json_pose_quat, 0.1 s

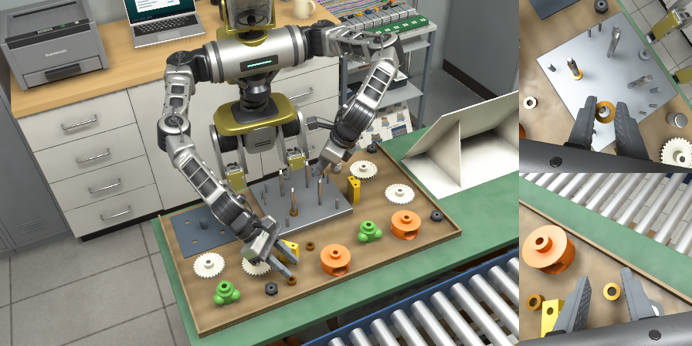R 701 -104 73, 43 54 -72, 78 -62 -1, 35. L 495 49 169, -29 -37 -88, -78 63 0, 21. Base. Camera 1457 -288 1065, -74 14 -66, 26 96 -9
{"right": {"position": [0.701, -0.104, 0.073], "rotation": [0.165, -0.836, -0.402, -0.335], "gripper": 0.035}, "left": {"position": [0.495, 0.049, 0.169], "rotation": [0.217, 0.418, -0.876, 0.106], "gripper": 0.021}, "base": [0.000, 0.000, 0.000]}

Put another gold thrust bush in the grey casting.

{"right": {"position": [0.701, -0.104, 0.065], "rotation": [0.163, -0.835, -0.403, -0.336]}, "left": {"gripper": 0.012}}
